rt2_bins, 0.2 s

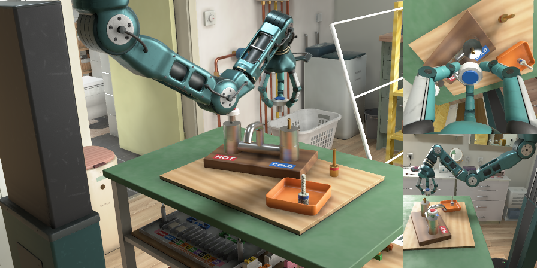R 629 -15 227, -1 1 -100, -82 -58 0, 44, tips 0 -29 152, 27 15 152, -27 16 152. Base. Camera -512 -925 631, 63 70 -32, 73 -68 -6

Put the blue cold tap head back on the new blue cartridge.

0 137 118 123 127 128 126 204 128 128 128 128 128 128 128 128 128 128 128 128
